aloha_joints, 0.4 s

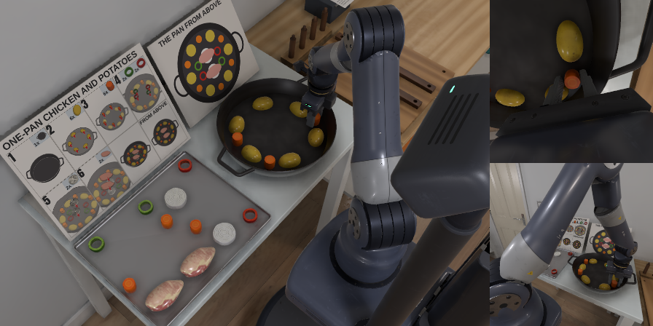R joints 38 46 92 0 42 -46, 408 -274 887, 0 0 -100, 13 -99 0, 35. Torso joints 548. Base. Camera -67 578 2072, 36 -43 -83, -75 -66 1
[0.668, 0.796, 1.610, 0.002, 0.736, -0.801, 0.32, 0.548, 0.000, 0.000, 0.000]

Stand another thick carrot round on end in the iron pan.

[0.602, 0.632, 1.666, 0.002, 0.843, -0.734, 0.38, 0.548, 0.000, 0.000, 0.000]
